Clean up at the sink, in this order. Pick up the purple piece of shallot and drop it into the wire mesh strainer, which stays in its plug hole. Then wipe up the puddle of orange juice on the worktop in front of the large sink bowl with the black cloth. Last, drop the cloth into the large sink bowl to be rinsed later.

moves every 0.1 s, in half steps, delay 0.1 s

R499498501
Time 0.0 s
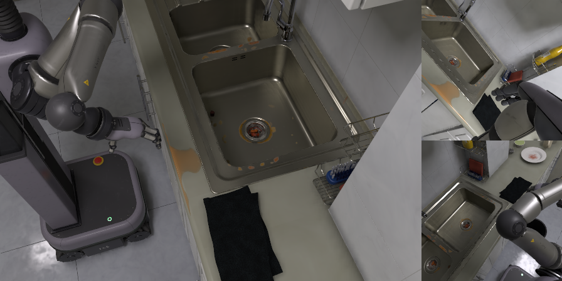C557 R461692367500600500595500530081t513490603i518589604m503590605r489590602e444649430

R499500501
R500504500
R504510499500500503500e501498496
R508520494501500504500e501496490
R516530490503500508500e500492486
R521542487504500510500e501492479
R527552487504500513500e501490476
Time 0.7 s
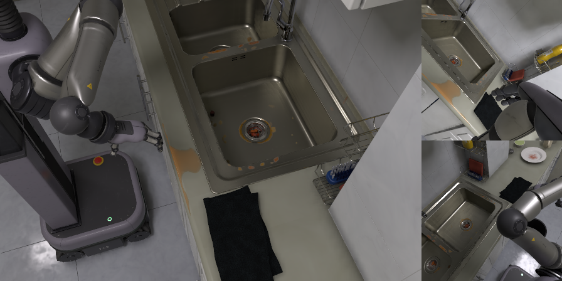C557 R462695366498600501595502530081t513490603i518589604m503590605r489590602e444649429

R531562489504498513500e503488472
R538572493504496513500e503488469
R547580499504496513500e503486463
R554588508506494511500e500486460
R561594518506492511500e499484456
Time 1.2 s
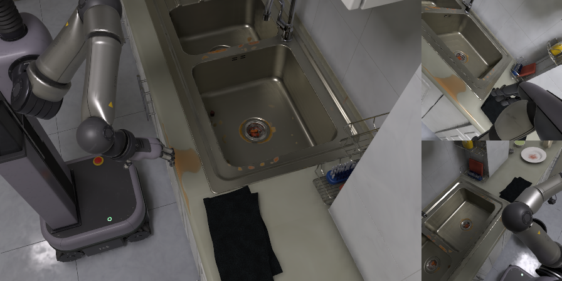C557 R469709363488599504594510532081t513490603i518589604m503590605r489590602e445646421

R569596535506488508500e497484455
R578596552507486504500e496484451
R586590572507486499500e494484449
R593582593508484494500e493482448
R602566616510484490500e490482448
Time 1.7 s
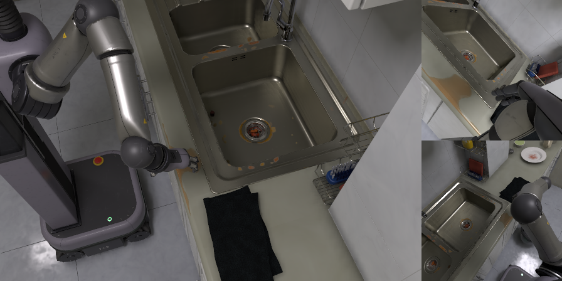C557 R484728371482598508591513540081t513490603i518589604m503590605r489590602e445643412

R608548639510484484500e487484445
R610524658513486479500e484484445
R609500677514488475500e484486445
R605480687514494472500e486490446
R593468689513502473500e493496451
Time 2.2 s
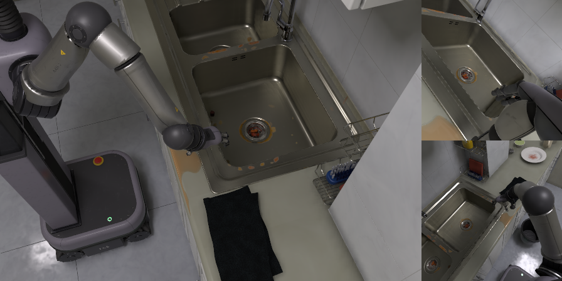C557 R505736399492599514587500549081t513490603i518589604m503590605r489590602e442641402

R578468682510512479500e503506455
R561478668507524487500e514514460
R541492648503534494500e524524465
R523504624500540503500e531532469
R506510602497544508500e534536472
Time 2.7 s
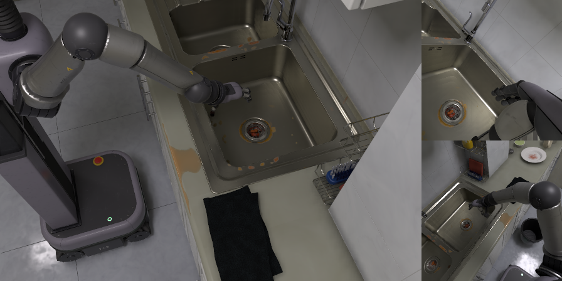C557 R519733432504598519592489539081t513490603i518589604m503590605r489590602e445643396

R493508583497546511500e534538475
R486502568494548511500e533538479
R480494554494546511500e530538482
R475488542494544511500e525536483
R470482533494542511500e523532486
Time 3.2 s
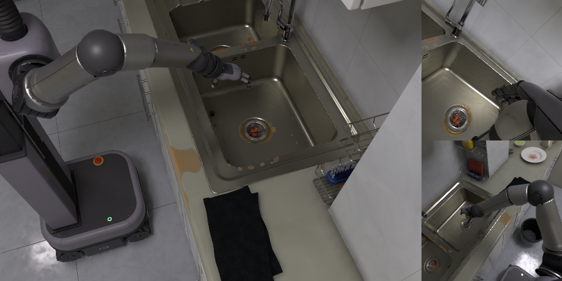C557 R517734447502599515600497509081t513490603i518589604m503590605r489590602e451650392

R470478524494540511500e520530486
R470476516494536511500e518528487
R470474510494532511500e516526487
R473474504494530511500e513522487
R475474500494526508500e511520489
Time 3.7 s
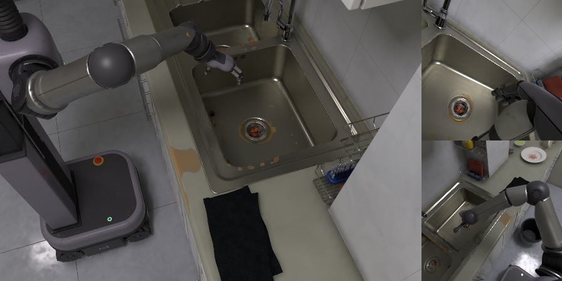C557 R512730451498599512599504486081t513490603i518589604m503590605r489590602e454655389

R479476499496522507500e508516492
R482480499496516507500e507512493
R486484500497512506500e506510494
R489490500
hold
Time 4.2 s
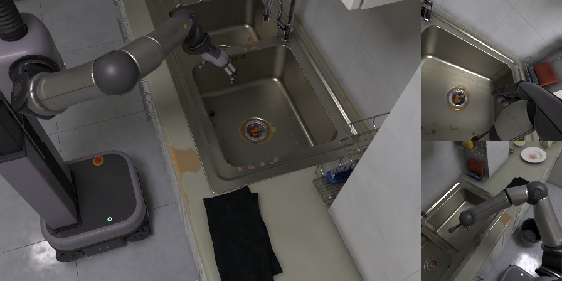C557 R508726450494599510596508472081t513490603i518589604m503590605r489590602e456658388

hold
hold
R499498501
hold
hold
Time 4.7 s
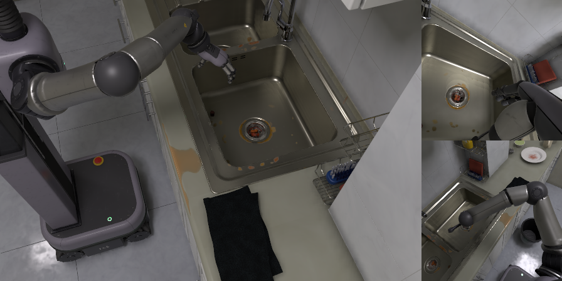C557 R508726450494599509595509470081t513490603i518589604m503590605r489590602e456658387

hold
hold
R497496503
hold
hold
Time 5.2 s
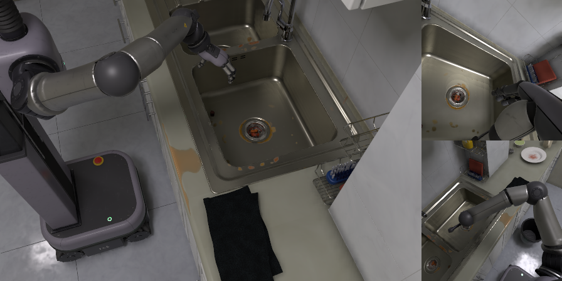C557 R508726450494599509595509470081t513490603i518589604m503590605r489590602e456658387

hold
hold
R500528511499510504500t500508501i500492501m500492500r500492500
R504558521497522508500t500512501i500488501m500488500r500488500
R506592531496532513500t500512501i500487501m500488500r500488500
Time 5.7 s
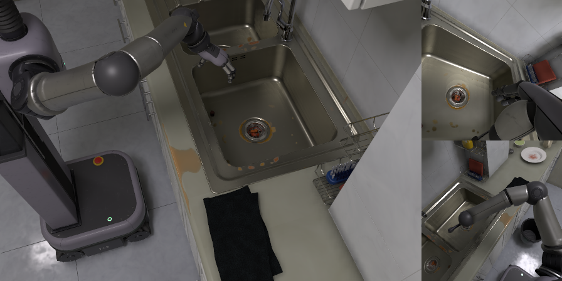C557 R508727451493599509594510468079t513493604i518585605m503586605r490586602e457659390

R510610538496538516500t500511500i500490500m500488500r500489500e540556585
R509620540496542516500i500497500m500498500r500494500e541570589
R506624540497544517500t500503500i500499500m500498500r500498500e537582590
R503626537496544518500t500507500i500497500m500498500r500498500e530588586
R499628533496544518500t501517499i500490500m500493500e524598583
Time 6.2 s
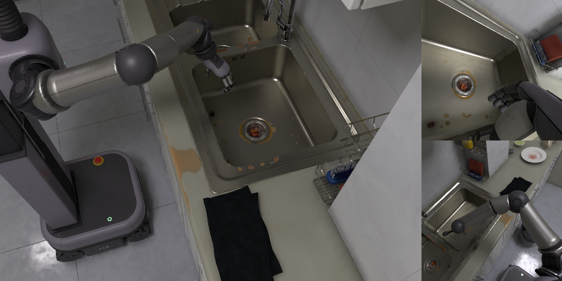C557 R510749458485598510581518445056t513506605i518574606m503575605r490574602e464672407

R494628528494542517500t500502500i500499500m500499500
R490628524496542516500t500496500i500501500m500499500
R487628518496542516500
R484624516496542516500
R484610513497538514500
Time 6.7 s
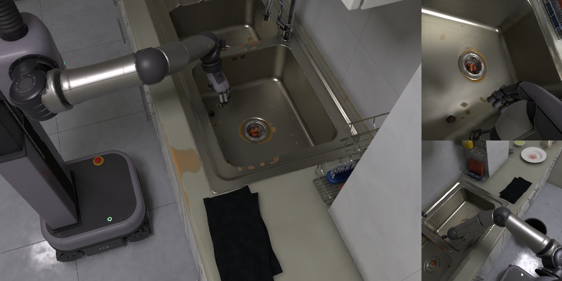C557 R508774463476596512559525423051t513508605i518571606m503572605r490572602e466692422

R484590510497530511500
R489558506499520507500
hold
hold
hold
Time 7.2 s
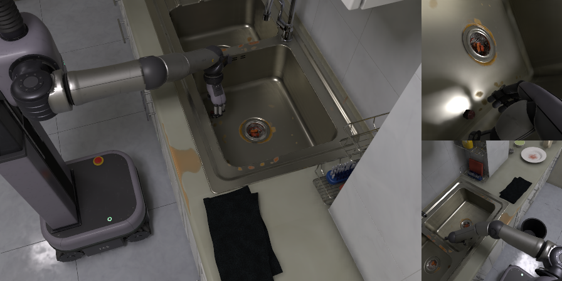C557 R506788464472595515544527415051t513507605i518571606m503572605r490572602e463703428

hold
hold
R499514501t500505500i500496500m500495500r500495500
R496530501
R494544503m500495500r500495500
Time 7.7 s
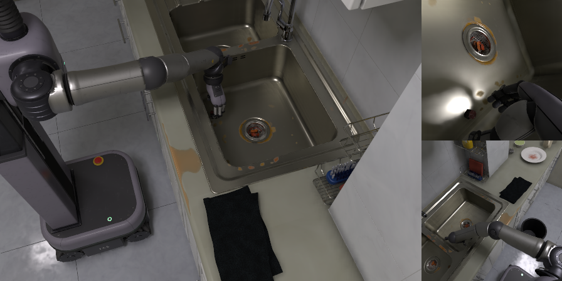C557 R506789464472595515544527414048t513509605i518570606m503570605r490570602e463705429

R494548503t500504500i500495500m500495500r500495500
R494544503t500504500i500495500m500495500r500495500
R496534501t500504500i500495500m500495500r500495500
R496522501t500504500i500494500m500495500r500495500
Rt500504500i500494500m500495500r500495500
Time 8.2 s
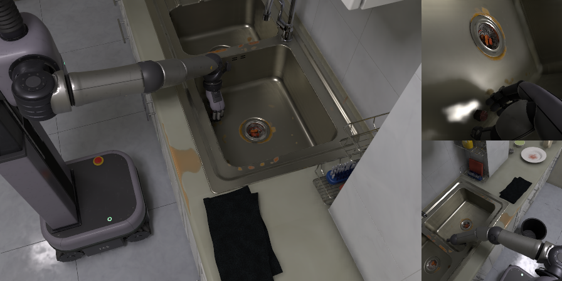C557 R506797465472595515544527414035t513515605i518563606m503562605r490563602e460712432

Rt500504500i500494500m500495500r500495500
Rt500505500i500494500m500495500r500495500
Rt500505500i500494500m500495500r500495500
Rt500505500i500494500m500495500r500495500
Rt500505500i500494500m500495500r500495500
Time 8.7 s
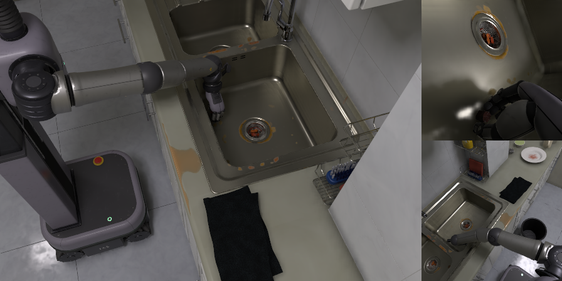C557 R506798465472595515544527414020t513521605i517553605m504555605r490555602e460712432

Rt500505500i500494500m500494500r500494500
Rt499500500i500499500m500494500r500494500
Rm500494500r500494500
Rt500503499i500498499m500499499r500493500
Rt501510498i500494499m500500499
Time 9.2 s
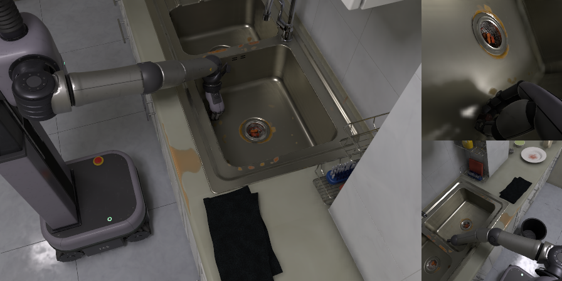C557 R506798465472595515544527414012t513523605i517549606m503547606r490547603e460713432

Rt501516495i500491497m500499498
Rt501516495i500492497m500496498
R499496501t500509497i500495498
R500480500t500507498m500494498r500499500e508488489
R506460497
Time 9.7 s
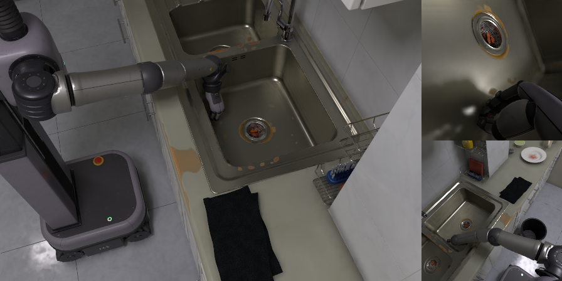C557 R506798465472595515544527414006t513529604i518545605m503550606r490542602e460712432

R517448492501492496500
R533448484500484492500
R548462480500472486500
R559476475499466482500
R566488470501460479500
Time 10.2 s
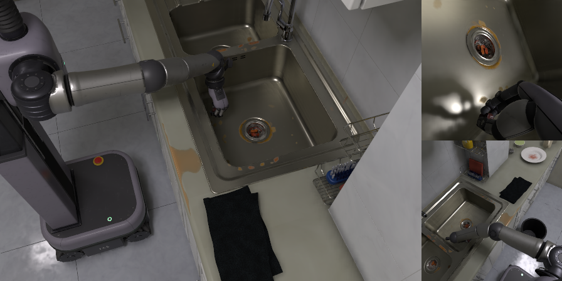C557 R511790462475596513553525419006t513528604i518545605m503549606r490542602e463705427

R569492470501458476500
R571494469501458476500
R571494469500458477500
R569498470500458477500
R568502472500458477500
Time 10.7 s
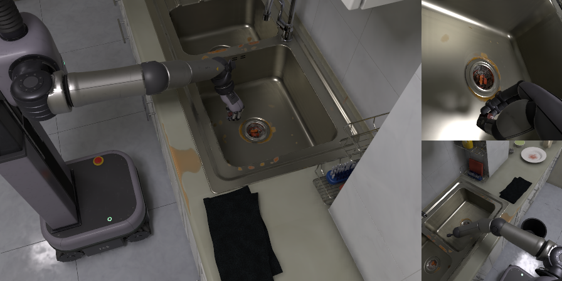C557 R525789456486599508576516437006t513528604i518545605m503549606r490542602e465703423

R566512470501458476500e506518472
R564520470501458476500
R559526472501458476500t501509497i499495498m501494497
R554530475500462477500t501511497i499494498
R545526480501468482500t501512496
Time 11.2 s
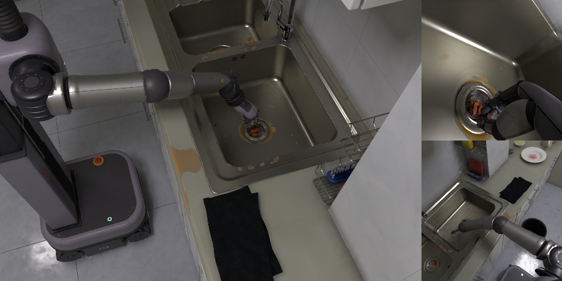C557 R538793451499600507592503461006t513528604i518545605m503549606r490542602e466708418

R534522486500476486500m501494497
R521514490500484492500t500510497
Rt500507498i500496498m500495497
R503502500500496497500
hold
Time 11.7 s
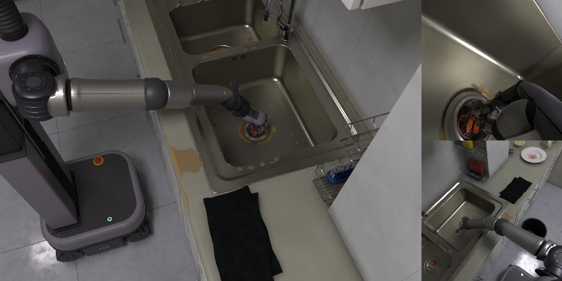C557 R544796448506600507596496474006t513528604i518544605m503549605r490542602e465713418

Rt500508498
hold
Rt500506498i499497499m501496498
Rt500502500i500499500m500499500
Rt500499500i500501500m500501500r500501500
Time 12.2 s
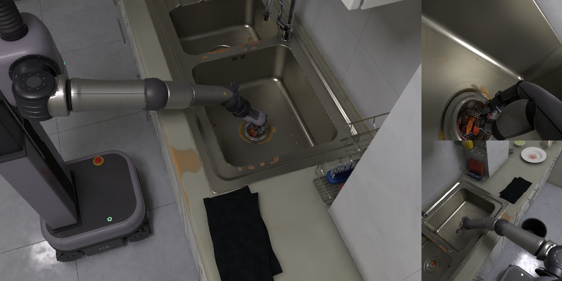C557 R545796448506600507596496474006t513528604i518544605m503549605r490542602e465713418

Rt500498500i500502500m500502500r500503500
Rt500497500i500504500m500503500r500504500
Rt500496500i500505500m500504500r500505500
Rt500495500i500509501m500506500r500510500
Rt500497500i500508501m500505500
